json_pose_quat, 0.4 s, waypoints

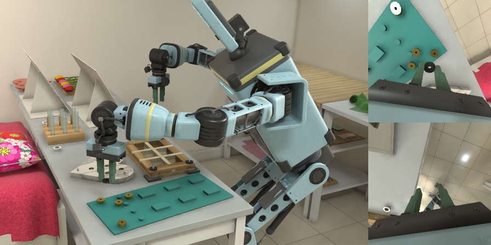R 386 -374 107, -1 0 -100, -71 -71 1, 40. L 664 357 87, 1 0 -100, 84 -54 1, 26. Base. Camera 708 1622 727, -21 -92 -34, -98 21 3
{"right": {"position": [0.386, -0.374, 0.107], "rotation": [0.003, 0.924, -0.383, -0.002], "gripper": 0.040}, "left": {"position": [0.664, 0.357, 0.087], "rotation": [0.001, 0.877, 0.481, 0.004], "gripper": 0.026}, "base": [0.000, 0.000, 0.000]}

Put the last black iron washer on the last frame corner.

{"left": {"position": [0.629, 0.199, 0.088], "rotation": [0.000, 0.891, 0.453, 0.003], "gripper": 0.000}}
